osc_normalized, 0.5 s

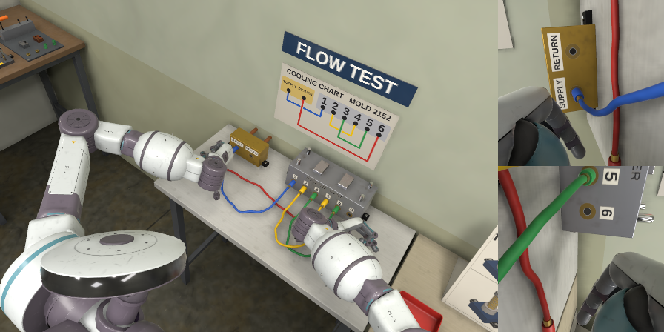R 769 -372 57, 3 -87 -49, 100 -1 6, 12, tips 22 35 153, 23 81 155, 8 54 93. L 771 307 57, 21 85 -48, -98 21 -7, 13, tips 21 -35 153, 23 -81 154, 9 -54 93. Base. Camera 25 -362 1080, 57 37 -74, 60 -80 7

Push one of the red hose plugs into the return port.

[0.004, -0.028, -0.226, 0.000, 0.000, 0.000, 0.79, 0.000, 0.000, 0.000, 0.000, 0.000, 0.000, 0.000, 0.000, 0.000, 0.005, 0.032, -0.219, -0.001, -0.001, 0.014, 0.78, 0.000, 0.000, 0.000, 0.000, 0.000, 0.000, 0.000, 0.000, 0.000, 0.000, 0.000, 0.000]
